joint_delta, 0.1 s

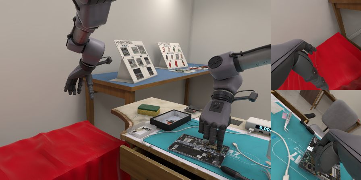R joints -41 2 111 40 -77 -107, 76 -177 782, 0 1 -100, -11 99 1, 0, tips 21 44 80, 20 46 124, 5 43 75, -11 40 66, -27 38 60. L joints 43 -21 25 144 36 -147, 618 -70 864, 0 0 -100, -100 0 0, 96, tips 15 12 123, 26 -105 124, 5 -106 125, -16 -106 122, -40 -102 103. Torso joints 606. Base. Camera -87 378 1077, 65 -72 -23, -74 -67 2

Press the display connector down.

R503499490496507495500t501501501i500501501m500500500r500500500l500499500 L501500499500500501500
